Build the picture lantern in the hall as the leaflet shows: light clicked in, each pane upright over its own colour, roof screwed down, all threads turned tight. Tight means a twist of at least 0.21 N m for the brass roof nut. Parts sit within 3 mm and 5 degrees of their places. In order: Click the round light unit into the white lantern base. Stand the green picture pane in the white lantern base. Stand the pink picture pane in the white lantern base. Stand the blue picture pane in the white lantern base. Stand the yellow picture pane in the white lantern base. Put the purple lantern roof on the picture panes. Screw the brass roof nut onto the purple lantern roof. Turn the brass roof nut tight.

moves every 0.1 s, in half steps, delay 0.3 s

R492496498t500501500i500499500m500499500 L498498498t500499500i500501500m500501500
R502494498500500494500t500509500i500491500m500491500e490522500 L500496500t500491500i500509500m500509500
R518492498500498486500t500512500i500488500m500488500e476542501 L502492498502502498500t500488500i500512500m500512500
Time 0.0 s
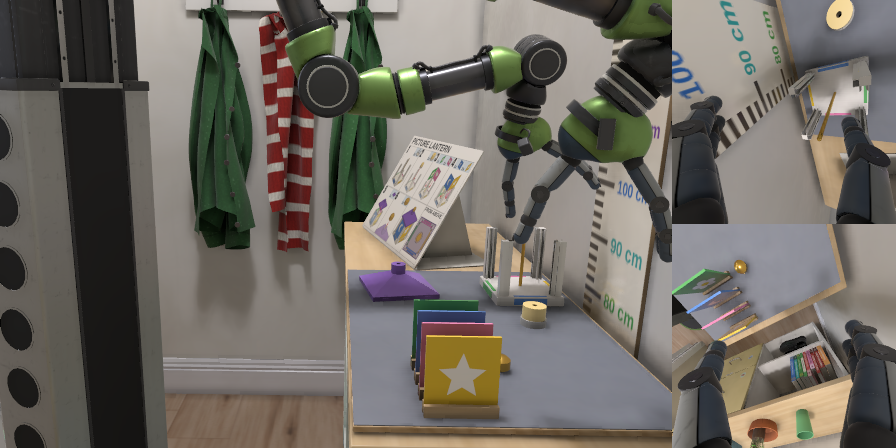C513 R572538407500600500593500463126t500425646i512574647m488574647e509448402 L595543502548588498419545537126t500575645i512426647m488426647e497497504

R536488497497498474500t500511500i500489500m500489500e464564501 L506486498502504496500t500489500i500511500m500511500
R548480495497494462500t500510499i500490499m500490499e462572501 L508482496502506496500t500489500i500511500m500511500
R548472491497490456500t500511500i500489500m500489500 L510480494502508496500t500489500i500511500m500511500
R540468487495486454500t500511500i500489500m500489500 L508482490502508496500t500489500i500511500m500511500
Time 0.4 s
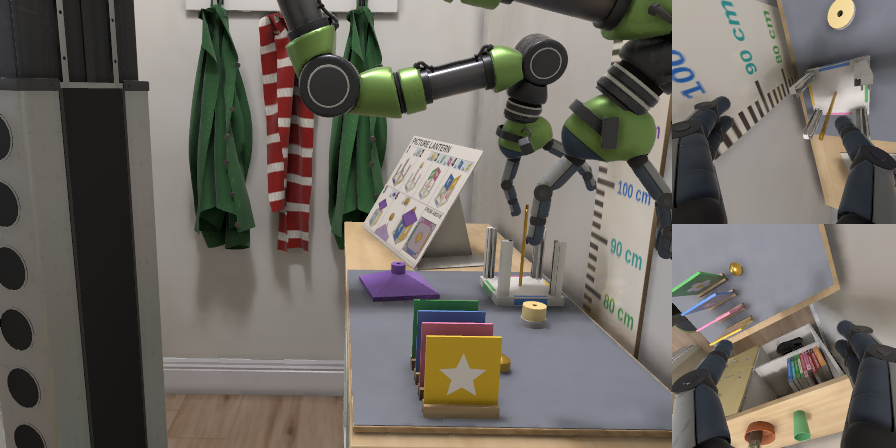C513 R576537407507600500593493464108t500436646i512562647m488562647e505455402 L596542502548587498419545538109t500564646i512438647m488438647e497497504

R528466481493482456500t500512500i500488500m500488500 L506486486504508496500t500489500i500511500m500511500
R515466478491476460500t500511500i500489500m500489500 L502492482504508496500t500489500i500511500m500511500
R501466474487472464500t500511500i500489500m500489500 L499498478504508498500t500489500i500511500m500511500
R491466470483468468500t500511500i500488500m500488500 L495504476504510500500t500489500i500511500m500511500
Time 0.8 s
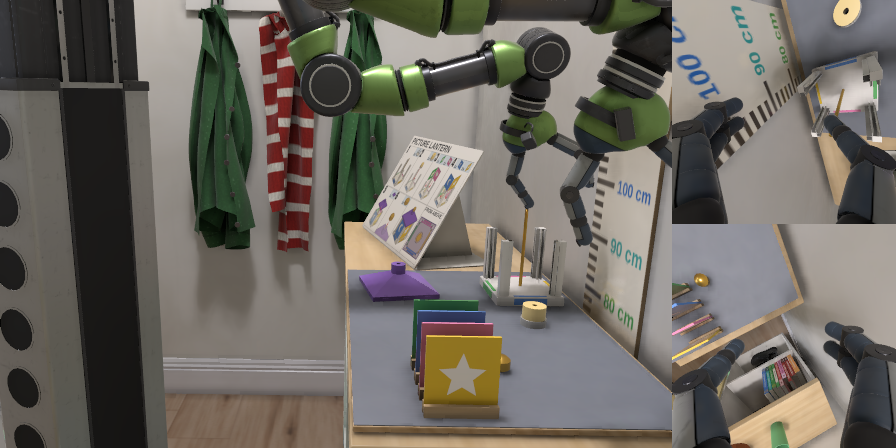C513 R585532405533595498590468471082t500450646i512549647m488549647e496469402 L598540501550586497422547542083t500551646i512451647m488451647e498497503

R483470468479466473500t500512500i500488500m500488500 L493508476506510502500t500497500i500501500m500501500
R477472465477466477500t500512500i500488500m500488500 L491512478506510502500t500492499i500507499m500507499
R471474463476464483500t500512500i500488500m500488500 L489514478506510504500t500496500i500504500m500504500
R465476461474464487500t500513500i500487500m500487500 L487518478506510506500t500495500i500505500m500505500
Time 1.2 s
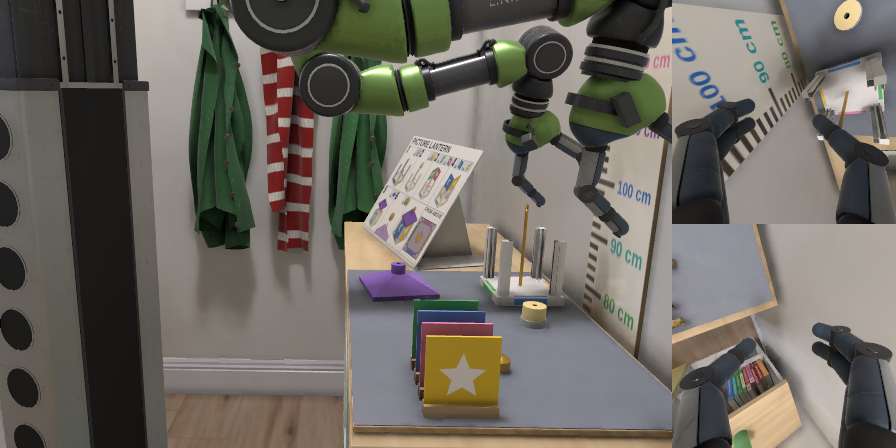C513 R585526400551586498586449491055t500463646i512535647m488535647e485480402 L598540497550586497425546548060t500539646i512462647m488462647e498497502

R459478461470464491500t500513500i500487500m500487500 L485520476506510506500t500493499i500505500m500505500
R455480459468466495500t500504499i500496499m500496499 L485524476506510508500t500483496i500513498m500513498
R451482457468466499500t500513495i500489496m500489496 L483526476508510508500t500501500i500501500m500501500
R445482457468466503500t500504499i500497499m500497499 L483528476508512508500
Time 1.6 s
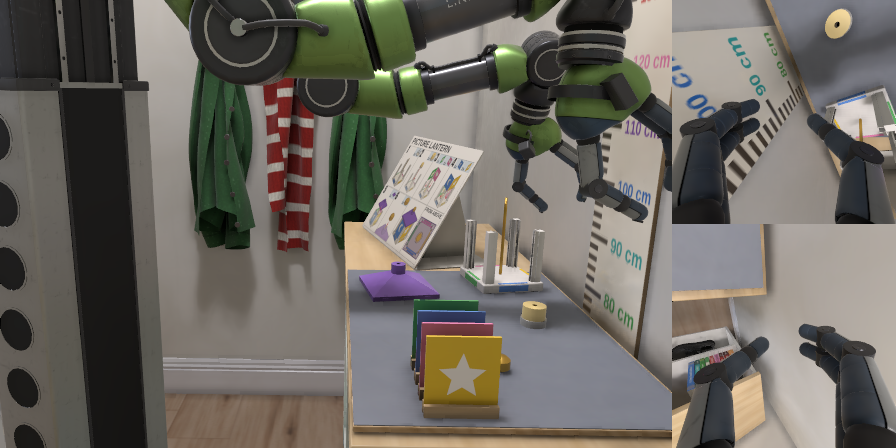C513 R580522393559580498579442518025t500479646i512521647m488521647e476487402 L596543493548588497427541554049t500533646i512467647m488467647e497497501

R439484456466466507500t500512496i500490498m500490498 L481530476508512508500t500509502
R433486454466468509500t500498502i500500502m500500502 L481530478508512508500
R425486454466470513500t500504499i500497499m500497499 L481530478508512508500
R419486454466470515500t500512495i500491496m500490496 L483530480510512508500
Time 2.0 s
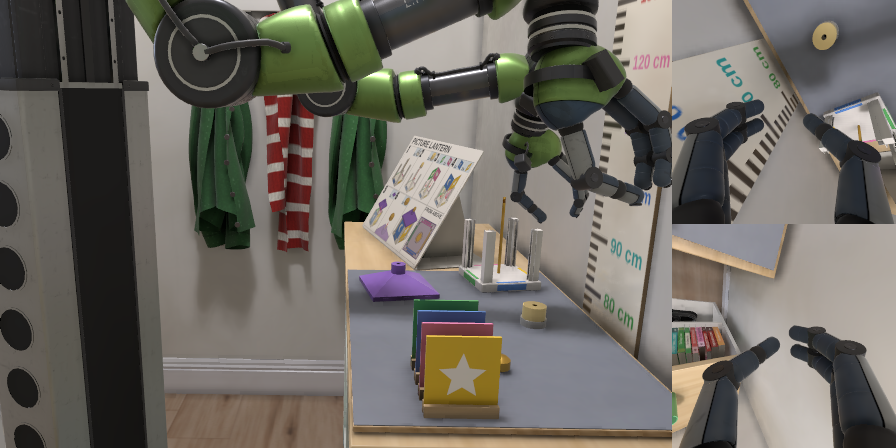C513 R571519386560580495573449546008t500488643i512513645m488513645e468492401 L593549490543590498429535561047t500533645i512469647m488469647e497497499

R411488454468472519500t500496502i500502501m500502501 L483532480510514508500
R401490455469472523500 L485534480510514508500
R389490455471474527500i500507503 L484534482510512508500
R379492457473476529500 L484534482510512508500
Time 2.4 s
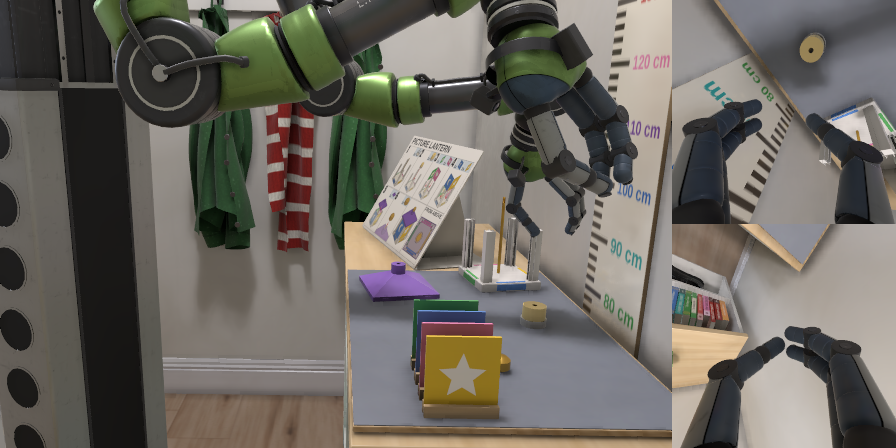C513 R557517377554583489566466567000t500495641i512507643m488507644e458496401 L591554486539592500432528568048t500533646i512468647m488468647e498497497

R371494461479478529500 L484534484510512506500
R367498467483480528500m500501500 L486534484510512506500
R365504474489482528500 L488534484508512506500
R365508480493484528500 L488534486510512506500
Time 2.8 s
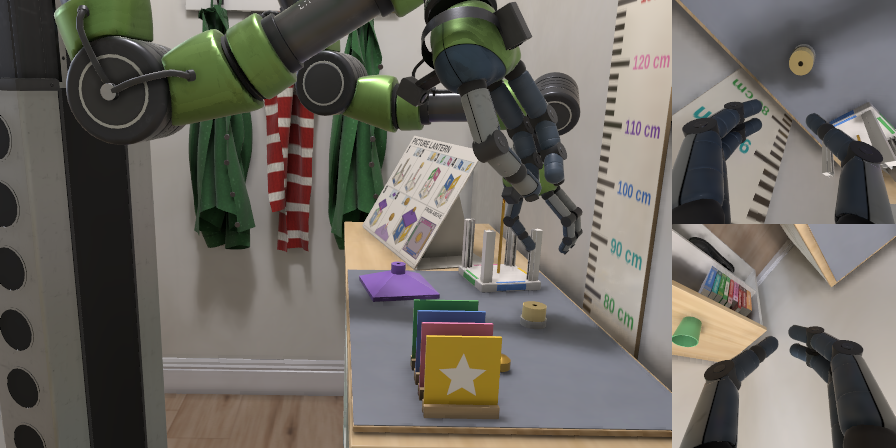C513 R537516369542589483558488581012t500485646i512514646m488513646e445501402 L588561483534594504436520574048t500533646i512468647m488468647e498496495

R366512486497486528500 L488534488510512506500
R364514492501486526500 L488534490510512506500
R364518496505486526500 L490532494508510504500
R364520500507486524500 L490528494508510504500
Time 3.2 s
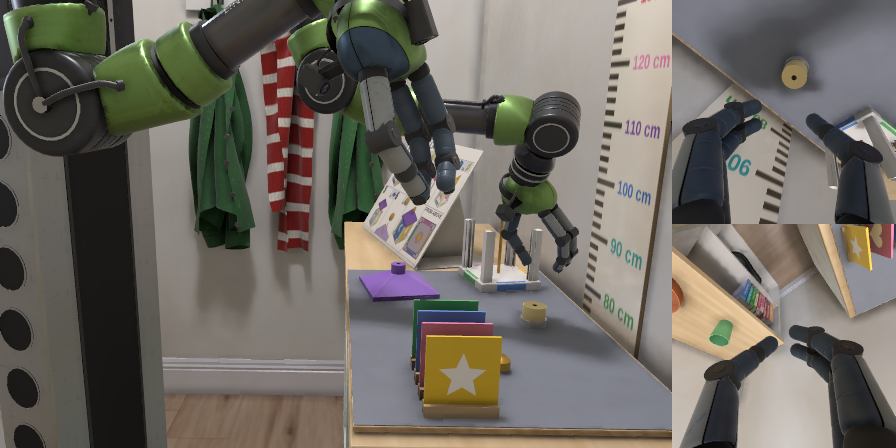C513 R513517365529594482549501587012t500485646i512514646m488514646e429503403 L586567480531595507442514580048t500533646i512468647m488468647e500495493

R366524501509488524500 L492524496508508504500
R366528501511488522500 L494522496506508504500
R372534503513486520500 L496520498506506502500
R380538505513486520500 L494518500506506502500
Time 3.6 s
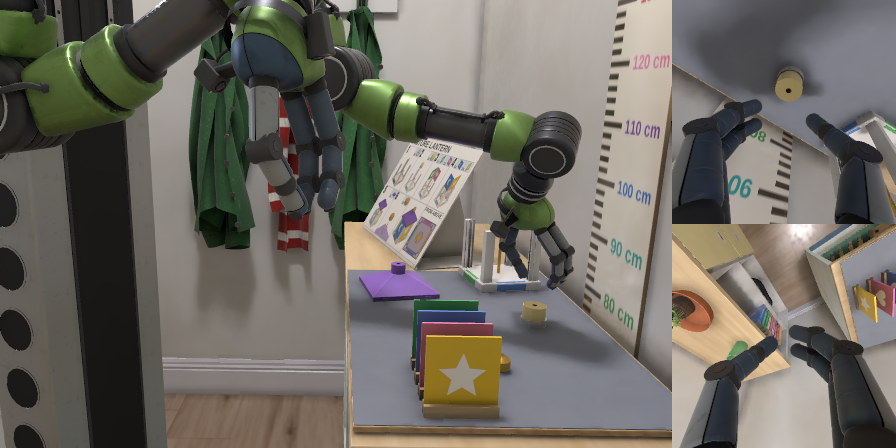C513 R489520365516598487541505591012t500485646i512514646m488514646e411503407 L584573479529595510446507584048t500533646i512468647m488468647e501494491

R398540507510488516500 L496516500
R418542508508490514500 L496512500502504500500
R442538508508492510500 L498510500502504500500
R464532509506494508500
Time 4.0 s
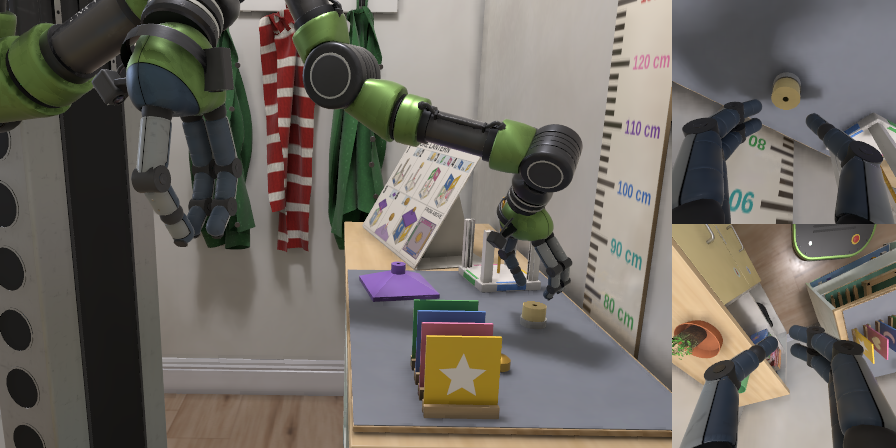C513 R468527366505600496533502594012t500485646i512514646m488514646e394498415 L584576479528595512449504586048t500533646i512468647m488468647e503493490

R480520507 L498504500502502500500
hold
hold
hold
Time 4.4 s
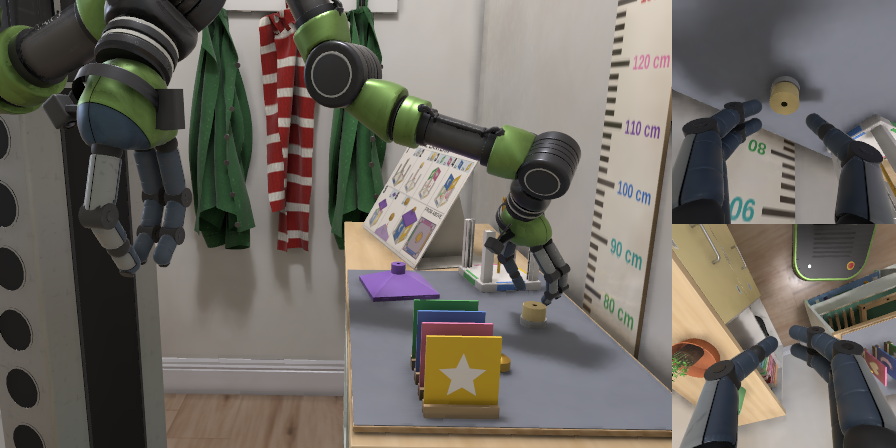C513 R460533367500600500529500596012t500485646i512514646m488514646e389496420 L584578479528595513451503587048t500533646i512468647m488468647e503493489

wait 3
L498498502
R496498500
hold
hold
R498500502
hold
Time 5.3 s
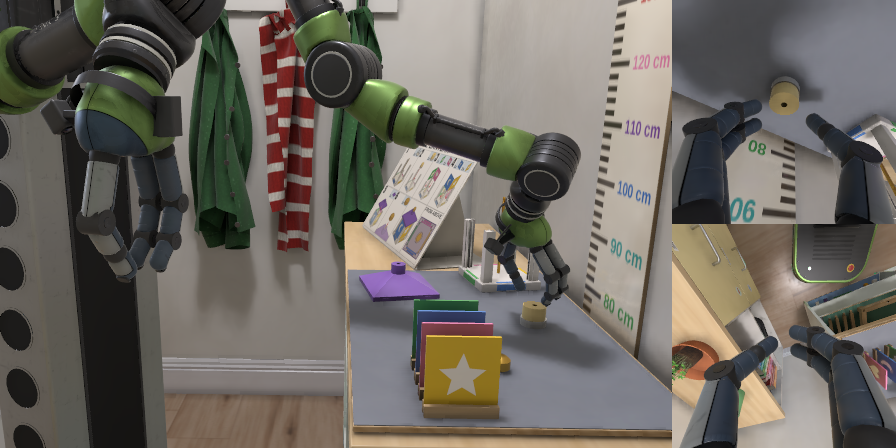C513 R460533367500600500529500596012t500485646i512514646m488514646e388495421 L584578479528595513451503587048t500533646i512468647m488468647e503493489

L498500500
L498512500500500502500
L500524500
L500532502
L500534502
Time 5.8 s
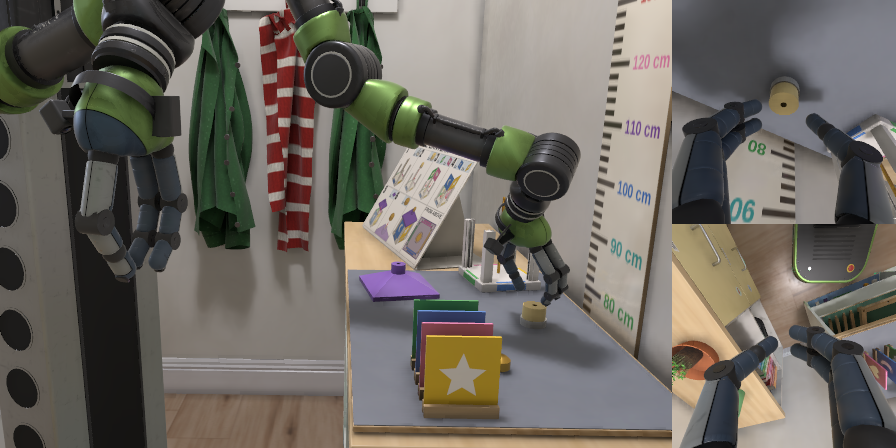C513 R459533367500600500529500596012t500485646i512514646m488514646e388495421 L584579479528595513451502587048t500533646i512468647m488468647e503493489

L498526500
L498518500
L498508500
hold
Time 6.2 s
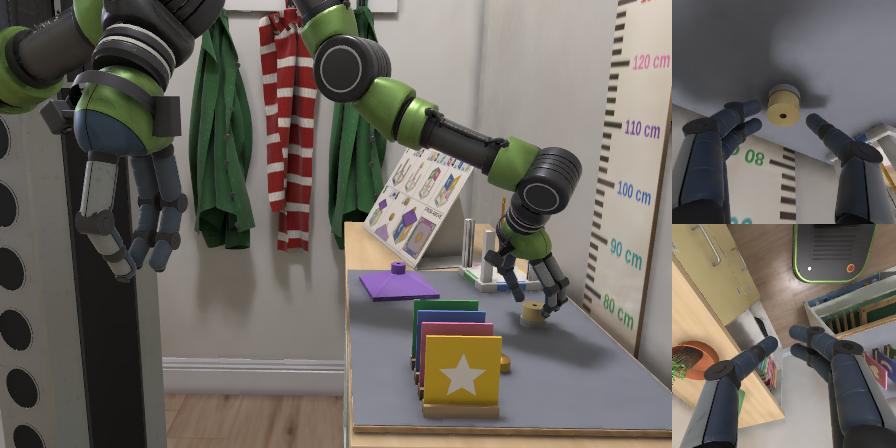C513 R459533367500600500529500596012t500485646i512514646m488514646e388495421 L584584479527595513451502587048t500533646i512468647m488468647e507491487

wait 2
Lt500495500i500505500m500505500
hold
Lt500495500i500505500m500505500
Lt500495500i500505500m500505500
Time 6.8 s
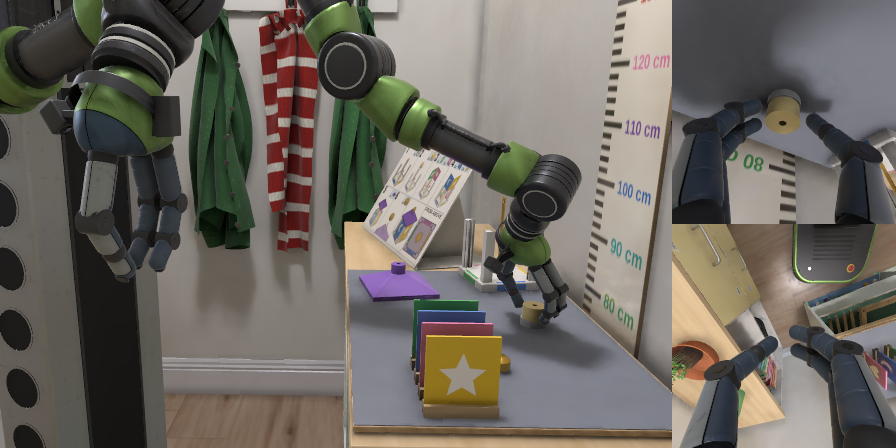C513 R459533367500600500529500596012t500485646i512514646m488514646e388495421 L584586479527595513451502587048t500533646i512468647m488468647e508490487

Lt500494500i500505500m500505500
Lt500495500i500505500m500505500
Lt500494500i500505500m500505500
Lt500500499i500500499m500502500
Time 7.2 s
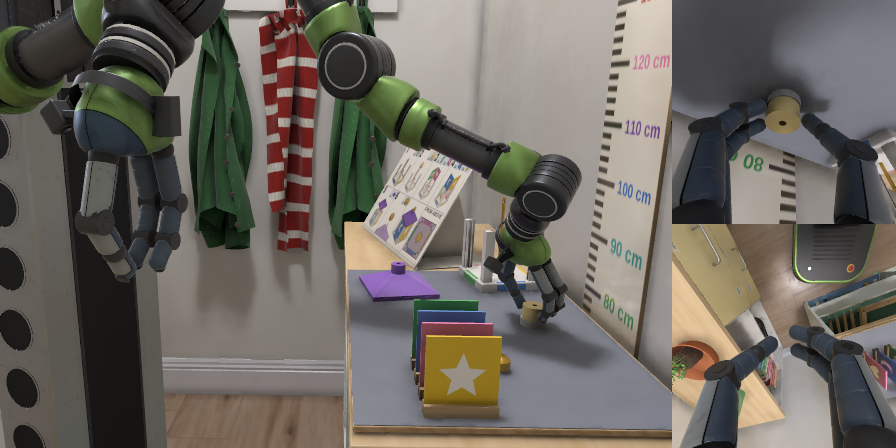C513 R459533367500600500529500596012t500485646i512514646m488514646e388495421 L584586479527595513451502587035t500527646i512474647m488474647e508490487

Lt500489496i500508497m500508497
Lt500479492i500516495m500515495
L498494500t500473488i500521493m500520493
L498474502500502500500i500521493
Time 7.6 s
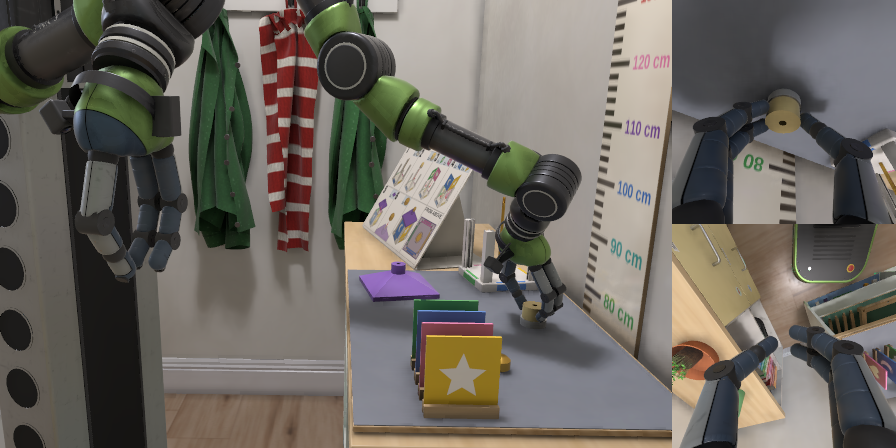C513 R459533367500600500529500596012t500485646i512514646m488514646e388495421 L584586479527595513451502587030t500524645i512476646m488478647e508490487

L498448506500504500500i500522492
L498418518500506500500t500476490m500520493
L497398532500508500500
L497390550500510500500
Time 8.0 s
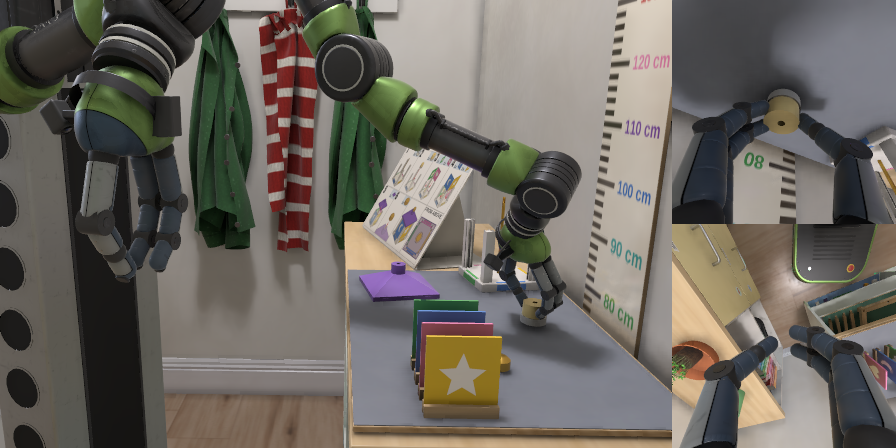C513 R460533367500600500529500596012t500485646i512514646m488514646e388495421 L584582479527595513452502588027t500521644i512476646m488478646e505492488

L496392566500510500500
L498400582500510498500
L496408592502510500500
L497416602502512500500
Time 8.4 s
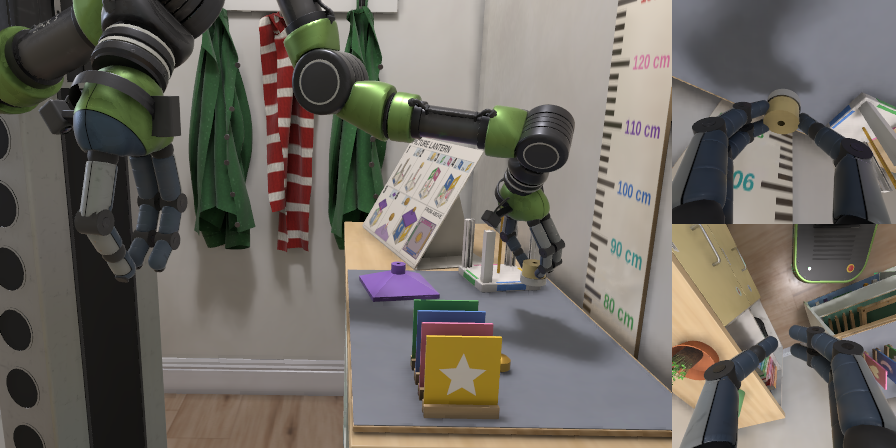C513 R459533367500600500529500596012t500485646i512514646m488514646e388495421 L584564487528595511457502590027t500521644i512476646m488478646e496497495

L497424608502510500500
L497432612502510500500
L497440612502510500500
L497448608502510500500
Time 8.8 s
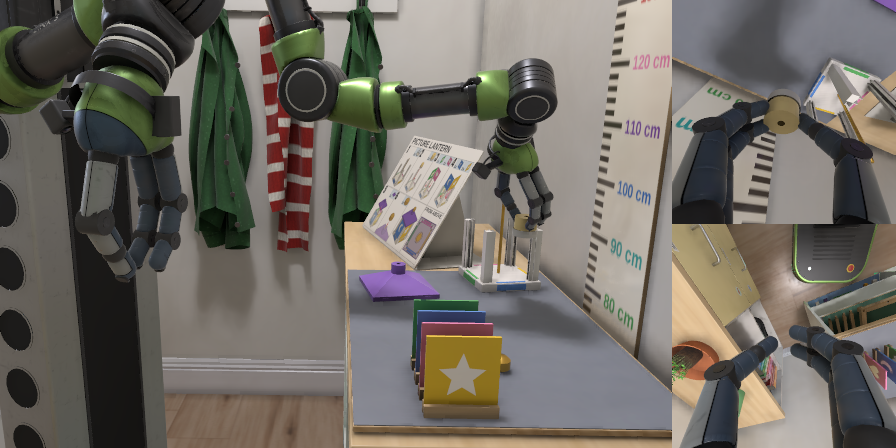C513 R459533367500600500529500596012t500485646i512514646m488514646e388495421 L583549504529595509463502593027t500521644i512476646m488478646e490500501

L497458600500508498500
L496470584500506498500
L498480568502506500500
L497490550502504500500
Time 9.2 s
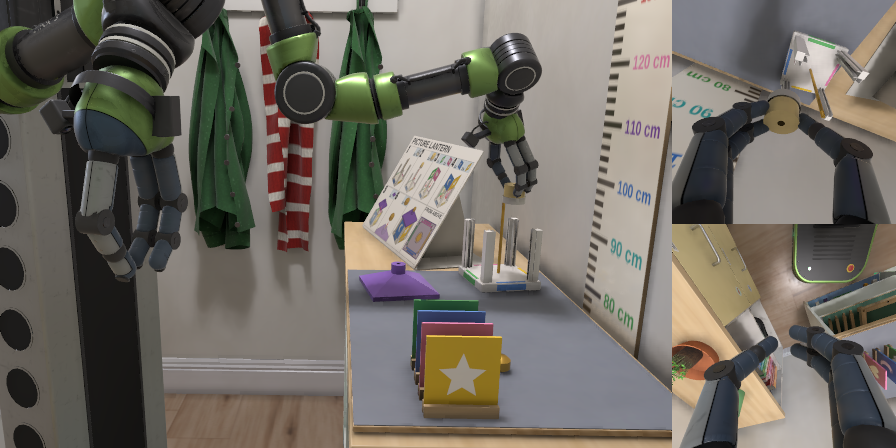C513 R459533367500600500529500596012t500485646i512514646m488514646e388495421 L583540523529595507468502595027t500521644i512476646m488478646e488500506

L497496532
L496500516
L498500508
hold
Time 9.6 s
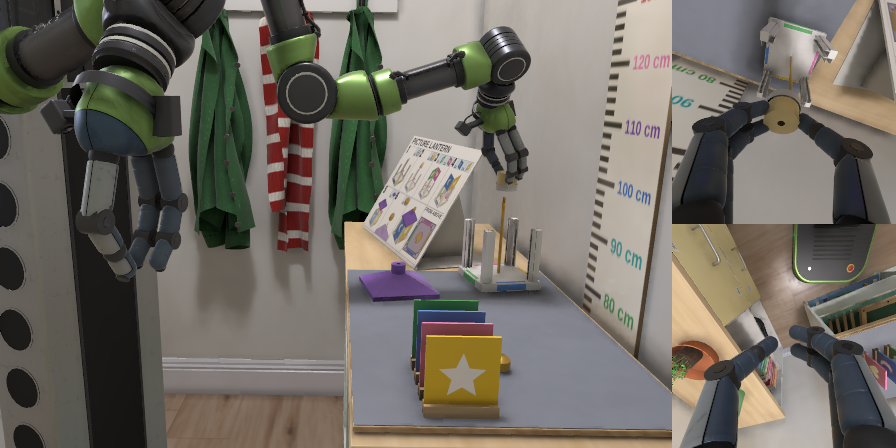C513 R460533367500600500529500596012t500485646i512514646m488514646e388495421 L583537533530595507471502596027t500521644i512476646m488478646e487500508

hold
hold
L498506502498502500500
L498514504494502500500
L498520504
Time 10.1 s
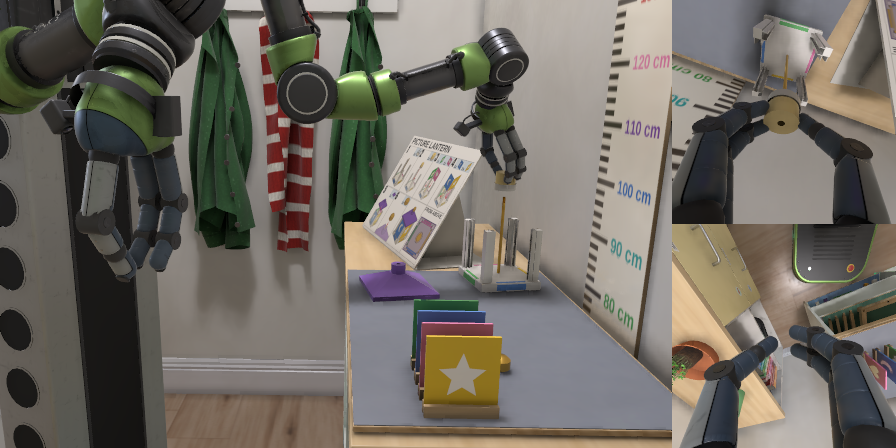C513 R460533367500600500529500596012t500485646i512514646m488514646e388495420 L583538534530595507471502596027t500521644i512476646m488478646e487500508

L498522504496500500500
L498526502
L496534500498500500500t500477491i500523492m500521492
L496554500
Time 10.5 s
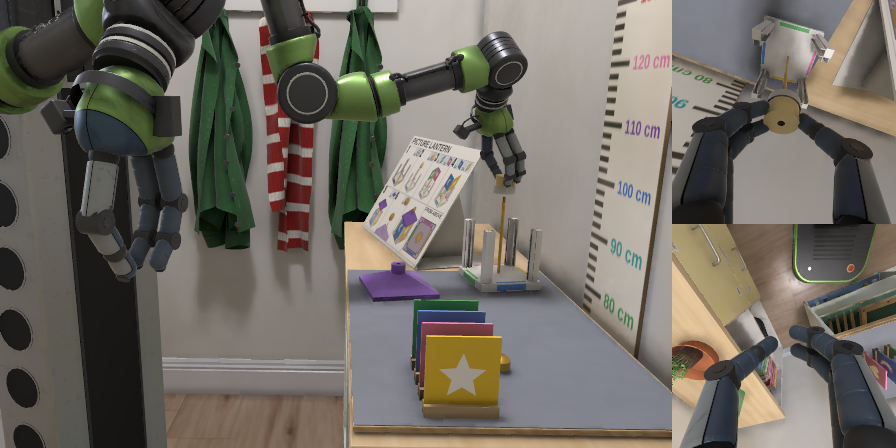C513 R460533367500600500529500596012t500485646i512514646m488514646e388495421 L583540534530595504472504596027t500521644i512476646m488478646e487500508

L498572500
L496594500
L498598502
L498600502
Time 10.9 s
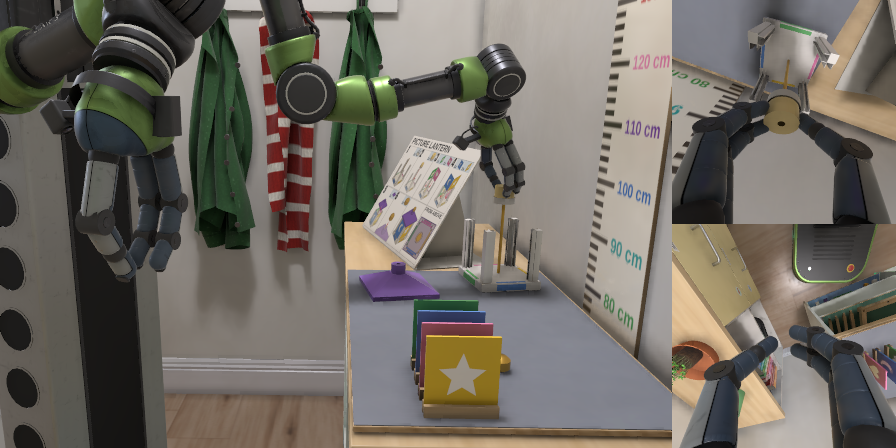C513 R459533367500600500529500596012t500485646i512514646m488514646e388495421 L583547534529596503472505596027t500521644i512477646m488478646e486501508

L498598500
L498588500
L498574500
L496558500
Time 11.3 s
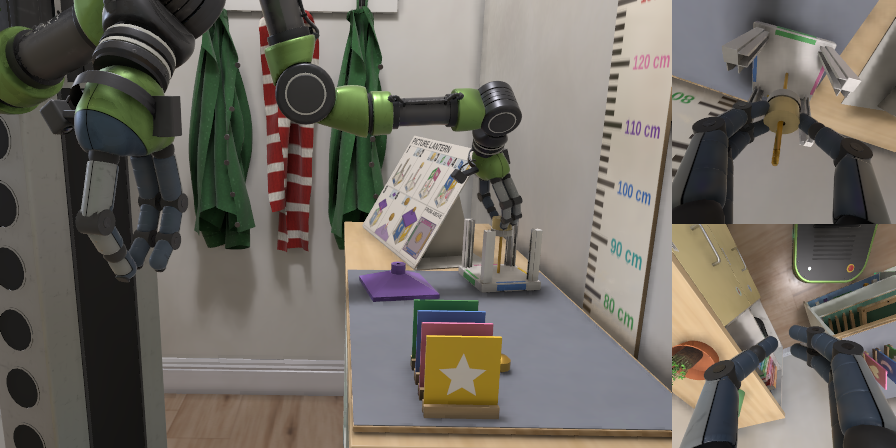C513 R460533367500600500529500596012t500485646i512514646m488514646e388495421 L584565534529596503472505596027t500521644i512477646m488478646e487500508

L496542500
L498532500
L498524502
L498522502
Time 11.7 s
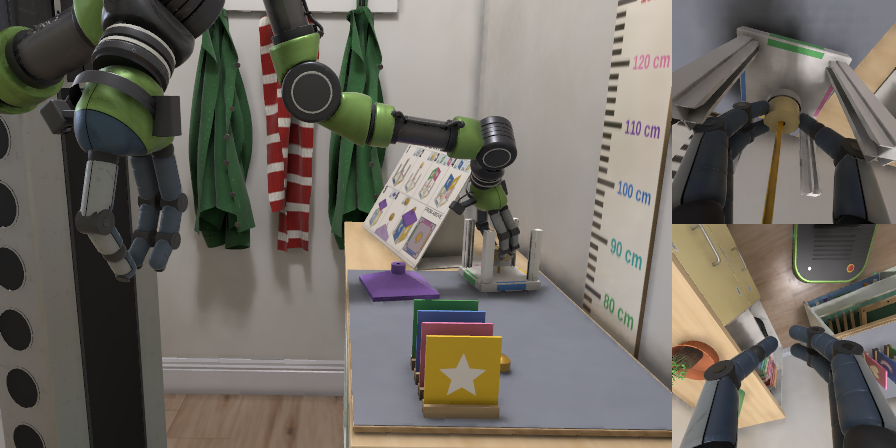C513 R460533367500600500529500596012t500485646i512514646m488514646e388495421 L583578534529596503472505596027t500521644i512477646m488478646e490500509

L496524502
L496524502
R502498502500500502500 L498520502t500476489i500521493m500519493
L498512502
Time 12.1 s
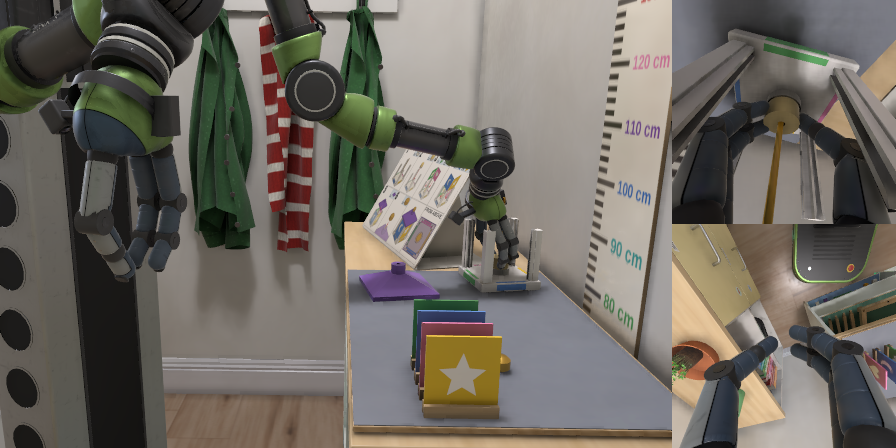C513 R459533367500600500529500596012t500485646i512514646m488514646e388495421 L584581534530595503472505596026t500521644i512477646m488478646e491499509

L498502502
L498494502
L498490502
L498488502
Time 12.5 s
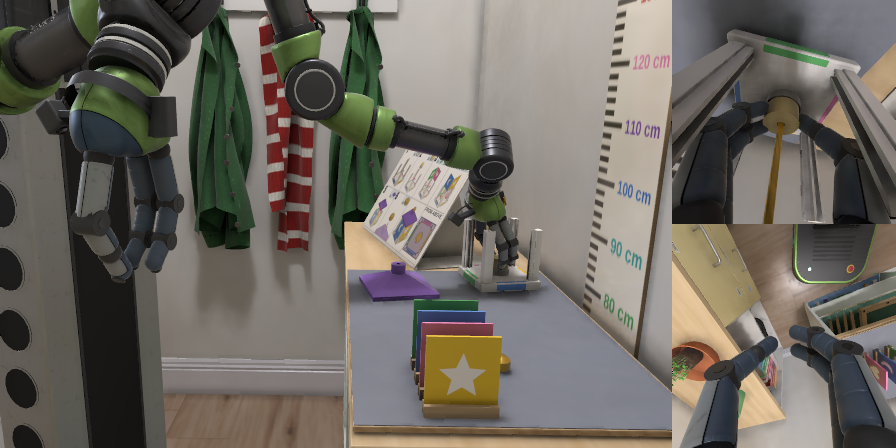C513 R459533367500600500529500596012t500485646i512514646m488514646e389495420 L583581534530595503472506596026t500520644i512476646m488478646e491499509

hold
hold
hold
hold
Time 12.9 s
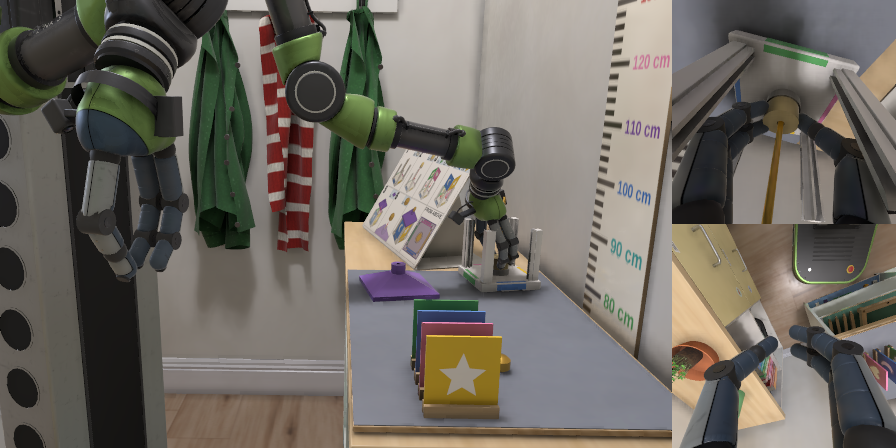C513 R460533367499600500529500596012t500485646i512514646m488514646e389496420 L584581534529596503472506596027t500520644i512476646m488478646e490500509

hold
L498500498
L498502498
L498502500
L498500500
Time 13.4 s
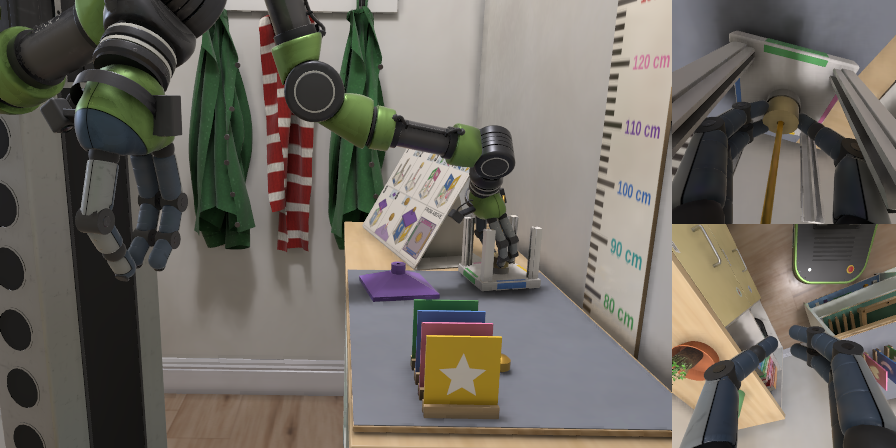C513 R459533367499600500529500596012t500485646i512514646m488514646e389495420 L583580534529596503472505596027t500520644i512476646m488478646e490500509

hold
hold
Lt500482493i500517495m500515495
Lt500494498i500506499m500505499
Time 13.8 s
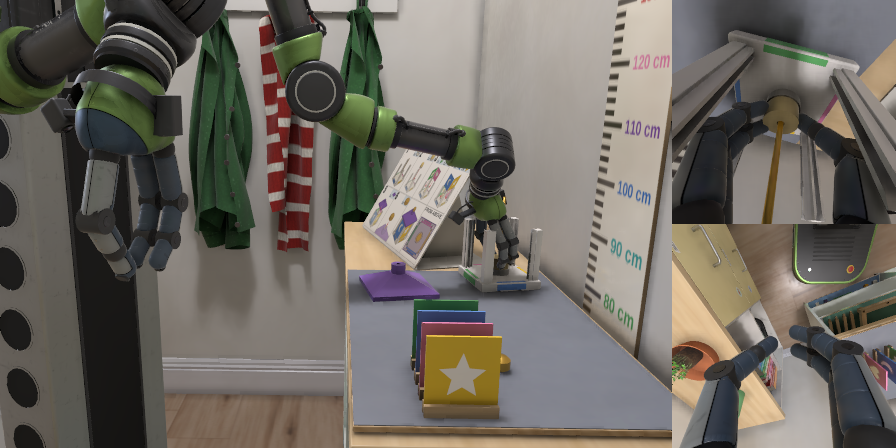C513 R459533367499600500529500596012t500485646i512514646m488514646e389495420 L584581534529596503472506596027t500520644i512476646m488478646e490500509

Lt500501500i500499500m500499500
Lt500502500i500498500m500498500
R498500500 Lt500502500i500497500m500497500
Lt500502500i500497500m500497500
hold
Lt500502500i500499500
L498494500t500503501m500499500
L498472500t500503501m500499500
L498446500t500503501m500499500
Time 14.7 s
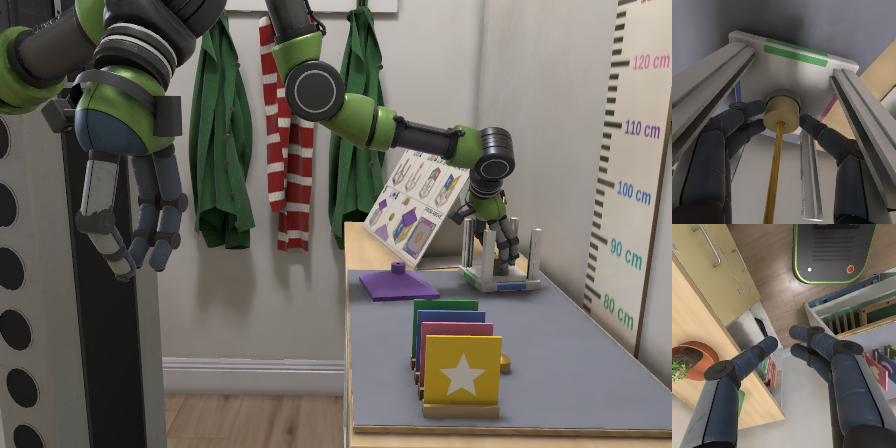C513 R459533367499600500529500596012t500485646i512514646m488514646e389495420 L583581534529596503472505596036t500525644i512472647m488473646e490500509

L498414500m500499500
L498394500t500502500
L496390500
L496398498
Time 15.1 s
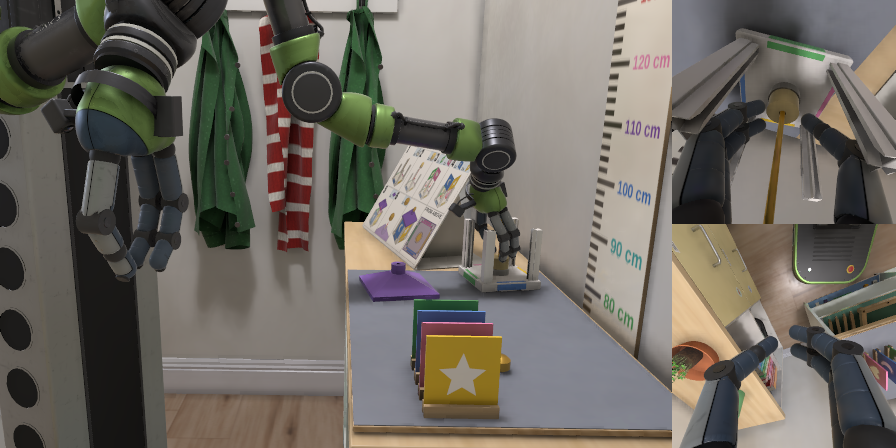C513 R459533367499600500529500596012t500485646i512514646m488514646e389495420 L584573534530595503472505596039t500528645i512472647m488472646e488500509

L494416494500504502500
L486430486500508504500
L463438469500518508500
L441440450500526512500
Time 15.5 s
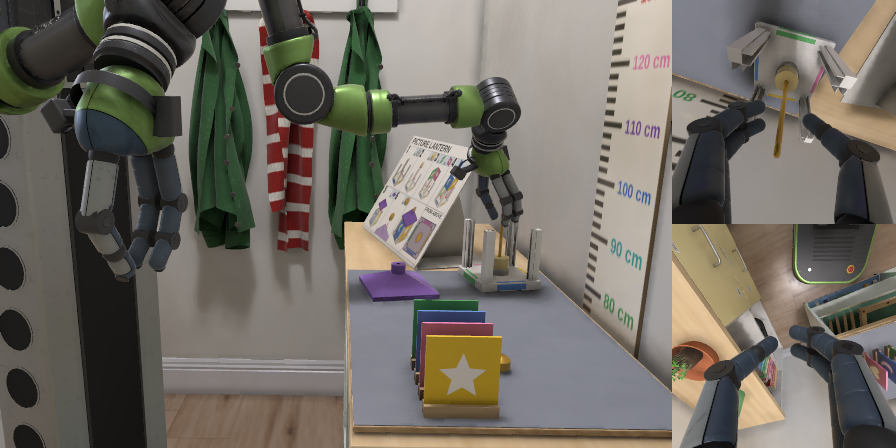C513 R459533367499600500529500596012t500485646i512514646m488514646e389495420 L583555534530595503472505596041t500530645i512472647m488472646e486501508

L416444436500534514500
L402450433500536514500
L392458435500538514500
L386464439500538514500
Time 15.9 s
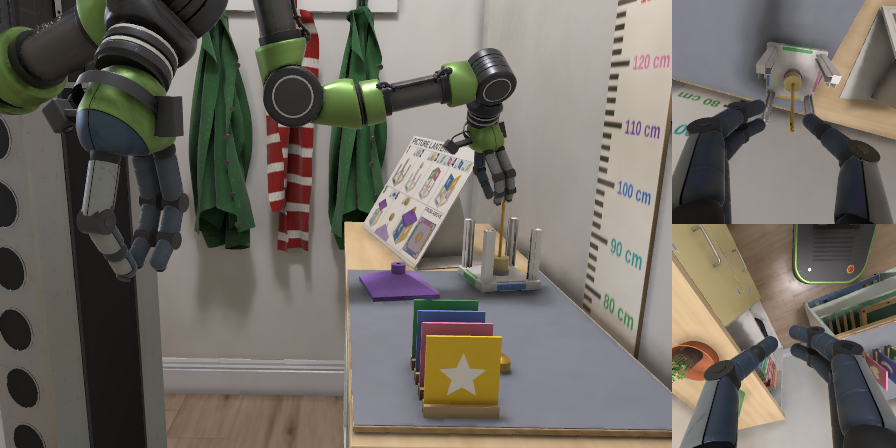C513 R460533367499600500529500596012t500485646i512514646m488514646e389495420 L575545527524597500485504599041t500530645i512472647m488472646e478502507

L383468445502538514500
L379472451502536516500
L375476459504536516500
L373478467504536514500
